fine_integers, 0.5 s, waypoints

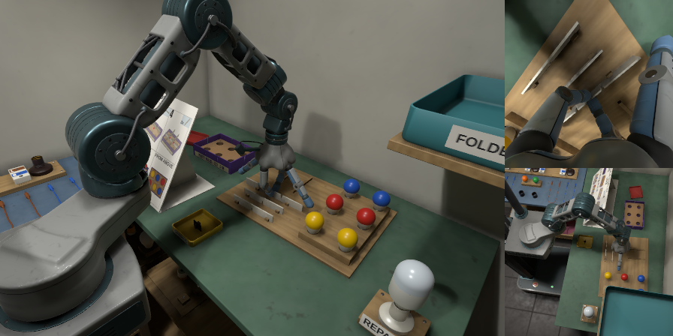R 606 25 33, 0 0 -100, 100 5 0, 0, tips 0 -8 157, 123 0 139, 0 9 157, -123 0 139. Base. Camera 40 -422 533, 63 59 -51, 70 -72 3
60578,2476,3251,21653,22707,6,0,0,-844,15701,12261,0,13947,0,892,15695,-12286,0,13924,0,0,0

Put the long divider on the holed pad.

60608,2466,6129,21652,22704,8,0,0,237,15000,10907,0,15002,0,-698,14634,-10928,0,14984,14,0,-4
